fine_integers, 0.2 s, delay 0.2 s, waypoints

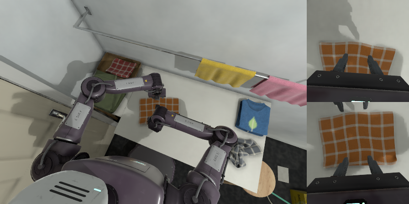R 389 -36 82, 34 7 -94, 21 -98 0, 53. L 538 -3 81, 8 1 -100, 21 -98 0, 55. Base. Camera 215 -129 988, 29 16 -94, 23 -97 -9
38902,-3571,8238,-30375,-3237,-5502,5328,53818,-295,8103,-31147,-3365,-1197,5481,0,0,0

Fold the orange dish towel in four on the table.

38889,-3552,5866,-30356,-3338,-5536,5328,53826,-291,5799,-31108,-3552,-1319,5481,-9,-22,-6
